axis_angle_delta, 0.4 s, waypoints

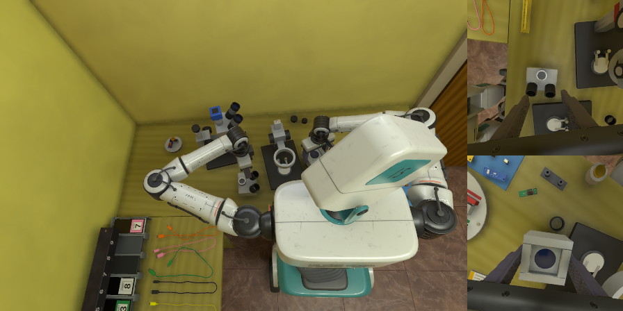R 430 -21 87, 0 1 -100, -42 91 0, 83. L 341 280 189, 0 0 -100, 97 26 0, 68. Base. Camera -135 156 1240, 45 15 -88, 2 -99 -16

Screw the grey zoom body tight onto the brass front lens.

right position: 0.1 -0.1 -1.7; rotation: -0.01 0.00 -1.00 48.2; gripper: 7.3
left position: 0.0 0.0 0.0
base: 0.0 0.0 0.0
